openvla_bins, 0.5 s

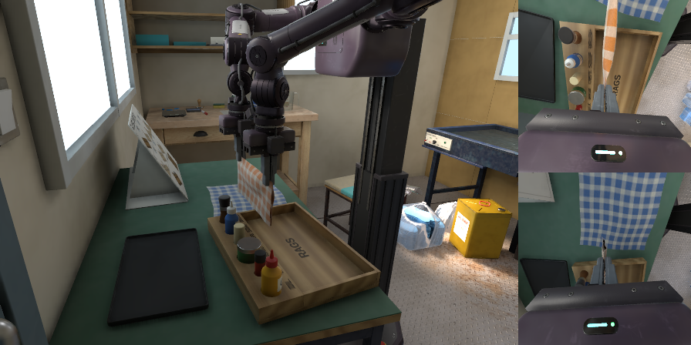R -53 -47 949, 0 94 35, 92 -14 37, 2. L 22 17 779, 0 94 35, 92 -13 36, 2. Base. Camera 460, 0 -94 -35

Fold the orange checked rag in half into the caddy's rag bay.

128 128 128 128 128 128 2 128 128 128 128 128 128 0 128 218 128
